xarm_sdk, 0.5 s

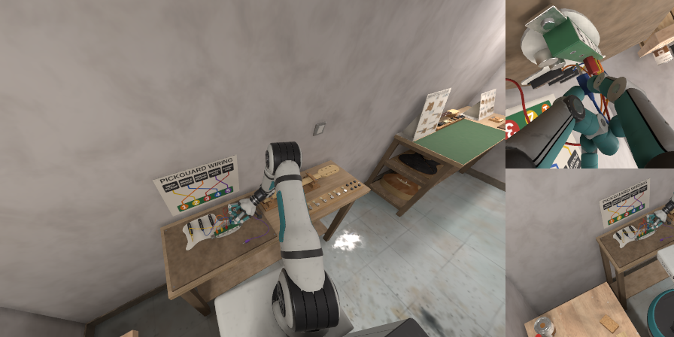R 519 68 923, -10 85 -52, -17 50 85, 38, tips 0 28 100, 9 -3 148, 16 21 108, -16 22 108, -13 -4 150. Base. Camera 21 154 1742, 69 -28 -67, -38 -93 0
arm.set_servo_cartesian([518.9, 68.3, 923.2, 121.4, 5.2, -169.8])
arm.set_gripper_position(206)
arm.move_thumb(0.0, 28.2, 100.5)
arm.move_index(8.7, -2.6, 148.0)
arm.move_middle(15.7, 21.5, 107.9)
arm.move_ring(-16.0, 21.5, 107.8)
arm.move_little(-13.5, -3.7, 149.6)
base.move(0.0, 0.0, 0.0)

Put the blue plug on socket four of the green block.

arm.set_servo_cartesian([510.0, 67.8, 922.4, 121.2, 5.7, -169.4])
arm.set_gripper_position(204)
arm.move_index(-3.8, -1.3, 141.1)
arm.move_middle(15.7, 21.5, 108.1)
arm.move_ring(-16.0, 21.6, 107.9)
arm.move_little(-2.7, -2.7, 144.4)
base.move(0.0, 0.1, 0.0)
